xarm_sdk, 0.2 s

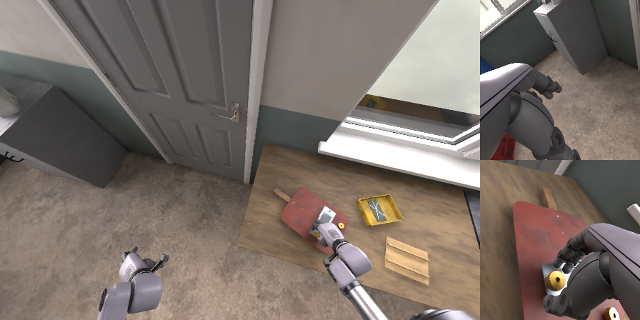R 201 -378 57, 0 -1 -100, 100 -4 0, 41, tips 15 19 124, 23 75 126, 5 75 125, -11 40 66, -27 37 59. L 293 325 179, 12 1 -99, -61 -79 -9, 96, tips 15 12 123, 26 -105 124, 5 -106 125, -16 -106 122, -40 -102 103. Base. Head -15 63. Camera 221 -16 952, 44 -12 -89, -26 -97 0
right.set_servo_cartesian([201.2, -377.6, 57.3, -179.9, 0.8, 87.8])
right.set_gripper_position(361)
right.move_thumb(14.8, 19.1, 124.0)
right.move_index(23.0, 74.9, 125.6)
right.move_middle(5.0, 75.0, 125.0)
right.move_ring(-11.3, 40.1, 65.8)
right.move_little(-27.0, 37.4, 59.1)
left.set_servo_cartesian([293.4, 325.0, 178.9, -174.9, -5.1, -38.4])
left.set_gripper_position(850)
left.move_thumb(15.0, 12.0, 123.1)
left.move_index(25.9, -105.4, 124.4)
left.move_middle(5.0, -106.2, 125.3)
left.move_ring(-16.1, -106.4, 121.7)
left.move_little(-39.7, -102.0, 103.2)
base.move(0.0, 0.0, 0.0)
head.move(-14.9, 62.9)

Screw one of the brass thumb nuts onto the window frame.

right.set_servo_cartesian([202.0, -377.4, 58.2, -179.7, 0.5, 107.7])
right.set_gripper_position(363)
right.move_thumb(15.5, 18.3, 124.6)
right.move_index(23.1, 74.5, 125.6)
right.move_middle(5.0, 75.3, 125.0)
right.move_ring(-11.4, 40.3, 65.9)
right.move_little(-27.0, 37.4, 59.2)
left.set_servo_cartesian([293.7, 325.0, 179.0, -174.8, -5.1, -38.5])
base.move(-0.1, -0.1, 0.0)
